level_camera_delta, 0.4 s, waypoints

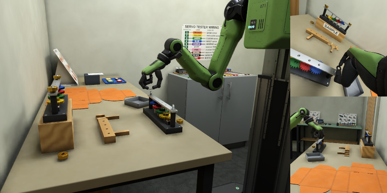R 26 205 933, 0 100 0, -98 0 -19, 6, tips 17 34 106, 18 64 107, 7 45 64, -10 42 57. Base. Camera 312, 0 24 97, 100 0 0

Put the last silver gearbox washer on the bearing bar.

R501502500500499499494t500503499i500497499m500500500r500499500 B500500500
